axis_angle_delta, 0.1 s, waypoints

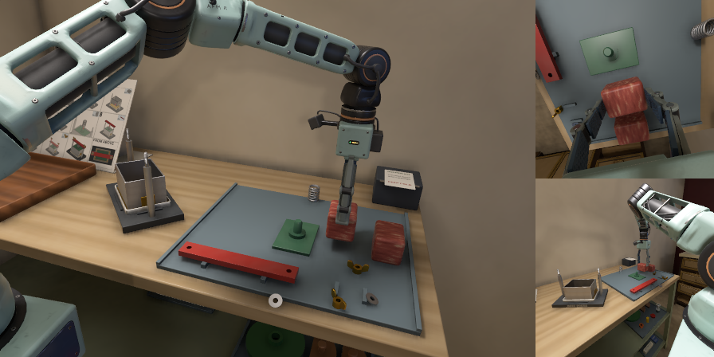R 491 -428 104, 0 0 -100, 100 -8 0, 77. Base. Camera -173 -371 440, 90 15 -40, 18 -98 5

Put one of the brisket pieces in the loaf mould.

position: 1.2 4.5 3.4; rotation: 0.00 0.00 1.00 9.5; gripper: 7.5
base: 0.0 0.0 0.0
